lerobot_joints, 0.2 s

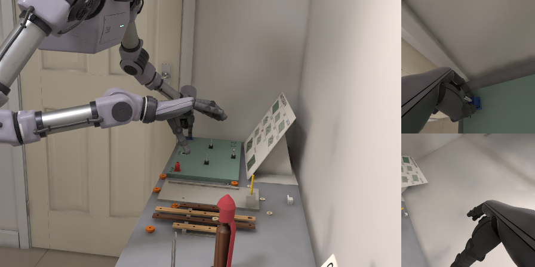R joints -35 30 140 -161 20 168, 351 -150 346, 70 8 -71, 60 48 64, 96, tips 15 -12 123, 26 105 124, 5 106 125, -16 106 122, -40 102 103. L joints -12 43 52 17 -49 105, 207 746 40, 12 -7 -99, 32 -94 11, 4, tips 14 -32 124, 21 -58 125, 5 -45 63, -12 -43 56, -28 -40 51. Torso joints 579. Base. Camera 445 -1199 690, -9 95 -31, 99 11 6
{"right_j1.pos": -35.4, "right_j2.pos": 29.7, "right_j3.pos": 140.4, "right_j4.pos": -161.3, "right_j5.pos": 20.4, "right_j6.pos": 168.3, "right_grip.pos": 100, "right_thumb_x.pos": 15.0, "right_thumb_y.pos": -12.1, "right_thumb_z.pos": 123.1, "right_index_x.pos": 25.9, "right_index_y.pos": 105.5, "right_index_z.pos": 124.4, "right_middle_x.pos": 5.0, "right_middle_y.pos": 106.4, "right_middle_z.pos": 125.3, "right_ring_x.pos": -16.1, "right_ring_y.pos": 106.2, "right_ring_z.pos": 121.7, "right_little_x.pos": -39.7, "right_little_y.pos": 102.0, "right_little_z.pos": 103.2, "left_j1.pos": -11.5, "left_j2.pos": 43.1, "left_j3.pos": 52.0, "left_j4.pos": 16.6, "left_j5.pos": -48.8, "left_j6.pos": 104.6, "left_grip.pos": 5, "left_thumb_x.pos": 14.4, "left_thumb_y.pos": -31.9, "left_thumb_z.pos": 124.0, "left_index_x.pos": 21.4, "left_index_y.pos": -58.1, "left_index_z.pos": 125.0, "left_middle_x.pos": 5.0, "left_middle_y.pos": -44.7, "left_middle_z.pos": 62.8, "left_ring_x.pos": -11.8, "left_ring_y.pos": -43.3, "left_ring_z.pos": 55.9, "left_little_x.pos": -27.7, "left_little_y.pos": -40.0, "left_little_z.pos": 50.9, "t1.pos": 578.7, "forward.pos": 0.0, "left.pos": 0.0, "turn_left.pos": 0.0}

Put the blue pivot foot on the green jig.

{"right_j1.pos": -35.5, "right_j2.pos": 29.6, "right_j3.pos": 140.3, "right_j4.pos": -161.0, "right_j5.pos": 20.4, "right_j6.pos": 167.9, "right_grip.pos": 100, "right_thumb_x.pos": 15.0, "right_thumb_y.pos": -12.0, "right_thumb_z.pos": 123.1, "right_index_x.pos": 25.9, "right_index_y.pos": 105.4, "right_index_z.pos": 124.4, "right_middle_x.pos": 5.0, "right_middle_y.pos": 106.3, "right_middle_z.pos": 125.3, "right_ring_x.pos": -16.1, "right_ring_y.pos": 106.2, "right_ring_z.pos": 121.8, "right_little_x.pos": -39.7, "right_little_y.pos": 102.0, "right_little_z.pos": 103.2, "left_j1.pos": -7.0, "left_j2.pos": 39.5, "left_j3.pos": 47.9, "left_j4.pos": 4.7, "left_j5.pos": -52.5, "left_j6.pos": 107.4, "left_grip.pos": 0, "left_thumb_x.pos": 18.6, "left_thumb_y.pos": -52.0, "left_thumb_z.pos": 117.1, "left_index_x.pos": 19.4, "left_index_y.pos": -39.3, "left_index_z.pos": 116.8, "left_middle_x.pos": 5.0, "left_middle_y.pos": -44.7, "left_middle_z.pos": 62.7, "left_ring_x.pos": -11.7, "left_ring_y.pos": -43.3, "left_ring_z.pos": 55.9, "left_little_x.pos": -27.5, "left_little_y.pos": -40.1, "left_little_z.pos": 50.9, "t1.pos": 578.7, "forward.pos": 0.0, "left.pos": 0.0, "turn_left.pos": 0.0}
